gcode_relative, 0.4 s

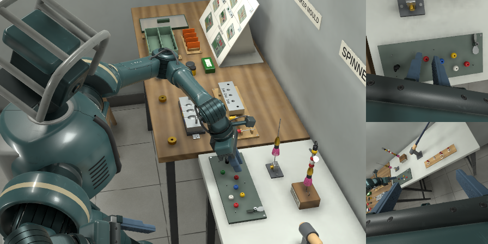R 276 -361 384, 68 35 -65, 9 -91 -40, 110. L 471 191 68, 38 -5 -92, -14 -99 0, 22. Base. Camera 366 -790 1044, -4 77 -64, 100 3 -3

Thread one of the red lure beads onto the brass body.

T2 G91 G1 X-0.3 Y-2.3 Z-14.2
